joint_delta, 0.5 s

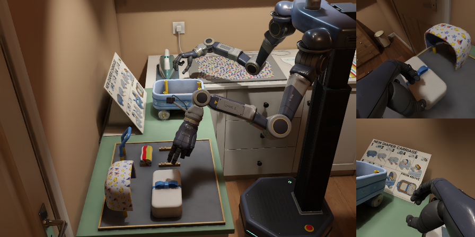R joints 56 35 -22 65 79 -68 -48, 582 -392 127, 40 50 -77, 86 7 50, 30, tips 15 24 124, 24 69 125, 7 69 125, -10 40 66, -22 39 60. L joints 43 54 -50 73 8 -86 84, 625 419 149, 31 -10 -95, -26 -97 2, 42, tips 15 -18 124, 24 -75 126, 6 -75 125, -10 -41 66, -21 -39 59. Torso joints 619. Base. Camera 603 1476 973, 0 -85 -53, -100 2 -3

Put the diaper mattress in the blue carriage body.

R500500500500500499500501t500500500i499500501m500500500r500500499l500500500 L438582545266460550578501t500501500m500499500r500500500l501501500 B500500500
